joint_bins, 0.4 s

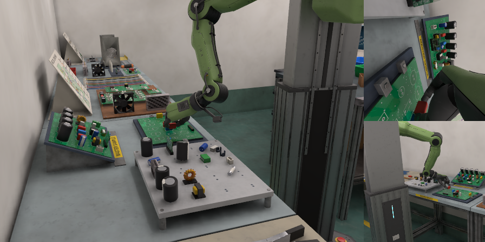R joints -64 49 99 -82 98, -90 -548 13, -71 -17 -69, 21 -98 3, 13, tips 16 27 124, 16 64 125, 7 45 62, -11 43 56. Torso joints 812. Base. Camera 1022 -637 414, -94 10 -33, 12 99 -2

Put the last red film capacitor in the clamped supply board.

129 127 125 130 127 0 128 128 128 128 128 128 128 128 128 128 128 128 128 128 128 128
